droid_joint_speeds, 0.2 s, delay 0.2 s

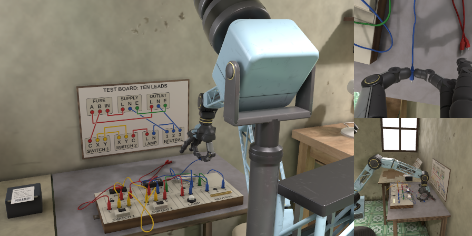R joints 27 31 7 80 2 67 -26, 767 -258 886, 7 7 -99, 99 7 8, 4, tips 0 -16 158, 30 111 167, 0 11 160, -30 112 167. Torso joints 239. Camera -469 645 1519, 82 -51 -27, -53 -85 0

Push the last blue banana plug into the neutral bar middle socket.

[-0.05, -0.14, -0.26, 0.27, 0.50, -0.23, 0.62, 1.00, 0.000, 0.005, 0.000, 0.000, -0.005, 0.004, 0.000, -0.006, -0.004, 0.000, -0.005, 0.004, 0.006]
